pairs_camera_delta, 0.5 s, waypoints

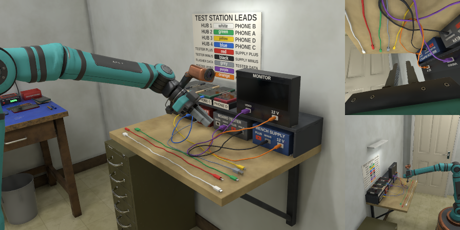R 120 22 1123, 73 67 -12, 44 -33 84, 20. Camera 535, -7 -94 -33

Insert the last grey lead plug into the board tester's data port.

position x=+49 y=+48 z=-64 rotation rx=+1.3 ry=+22.2 rz=+7.8 grip=+1
